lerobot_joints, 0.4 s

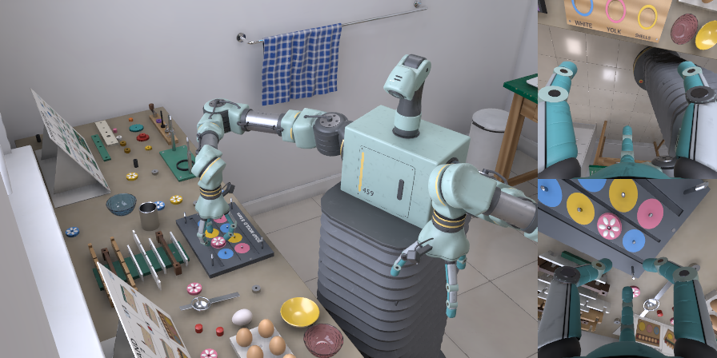R joints 74 77 -78 124 -129 108 122, 361 -385 102, 0 0 -100, 34 94 0, 50, tips 0 -33 147, 29 17 146, -28 17 146. L joints 124 58 -89 117 -111 138 -58, 358 288 355, 0 0 -100, 34 -94 0, 142, tips 0 82 147, 71 -41 147, -71 -41 147. Torso joints 325. Base. Camera 1221 627 1200, -61 -56 -56, -67 74 -1
{"right_j1.pos": 74.1, "right_j2.pos": 77.3, "right_j3.pos": -77.8, "right_j4.pos": 124.1, "right_j5.pos": -129.2, "right_j6.pos": 108.2, "right_j7.pos": 122.0, "right_grip.pos": 35, "right_thumb_x.pos": 0.0, "right_thumb_y.pos": -33.1, "right_thumb_z.pos": 146.6, "right_index_x.pos": 28.7, "right_index_y.pos": 16.8, "right_index_z.pos": 146.4, "right_middle_x.pos": -28.4, "right_middle_y.pos": 16.6, "right_middle_z.pos": 146.3, "left_j1.pos": 124.5, "left_j2.pos": 58.3, "left_j3.pos": -89.1, "left_j4.pos": 117.5, "left_j5.pos": -111.1, "left_j6.pos": 137.5, "left_j7.pos": -58.0, "left_grip.pos": 100, "left_thumb_x.pos": 0.0, "left_thumb_y.pos": 82.0, "left_thumb_z.pos": 146.6, "left_index_x.pos": 71.1, "left_index_y.pos": -41.0, "left_index_z.pos": 146.5, "left_middle_x.pos": -71.1, "left_middle_y.pos": -41.1, "left_middle_z.pos": 146.5, "t1.pos": 325.3, "forward.pos": 0.0, "left.pos": 0.0, "turn_left.pos": 0.0}

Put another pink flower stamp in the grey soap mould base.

{"right_j1.pos": 81.1, "right_j2.pos": 54.3, "right_j3.pos": -82.2, "right_j4.pos": 108.9, "right_j5.pos": -131.5, "right_j6.pos": 112.6, "right_j7.pos": 115.7, "right_grip.pos": 35, "right_thumb_x.pos": 0.0, "right_thumb_y.pos": -33.2, "right_thumb_z.pos": 146.6, "right_index_x.pos": 28.9, "right_index_y.pos": 17.5, "right_index_z.pos": 146.3, "right_middle_x.pos": -27.8, "right_middle_y.pos": 16.0, "right_middle_z.pos": 146.2, "left_j1.pos": 124.7, "left_j2.pos": 58.3, "left_j3.pos": -89.0, "left_j4.pos": 117.5, "left_j5.pos": -111.0, "left_j6.pos": 137.7, "left_j7.pos": -58.1, "left_grip.pos": 100, "left_thumb_x.pos": 0.0, "left_thumb_y.pos": 82.0, "left_thumb_z.pos": 146.6, "left_index_x.pos": 71.1, "left_index_y.pos": -41.0, "left_index_z.pos": 146.5, "left_middle_x.pos": -71.1, "left_middle_y.pos": -41.1, "left_middle_z.pos": 146.5, "t1.pos": 324.3, "forward.pos": 0.0, "left.pos": 0.0, "turn_left.pos": 0.0}
